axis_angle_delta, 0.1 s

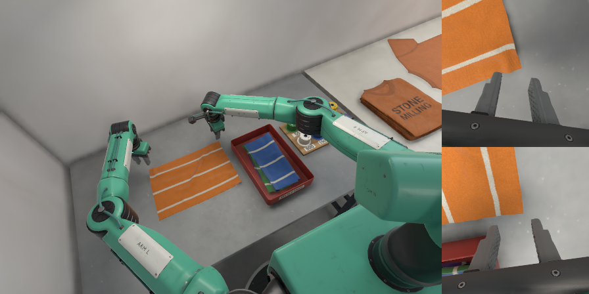R 771 36 102, 12 0 -99, 99 6 12, 40. L 777 379 102, 0 0 -100, 55 83 0, 34. Base. Camera 87 242 957, 56 -18 -80, -42 -90 -9

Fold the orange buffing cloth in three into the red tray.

right position: -2.3 0.3 0.3; rotation: -0.03 0.17 0.98 6.1
left position: -0.1 -0.4 0.3; rotation: -0.01 0.01 -1.00 8.5
base: 0.0 0.0 0.0
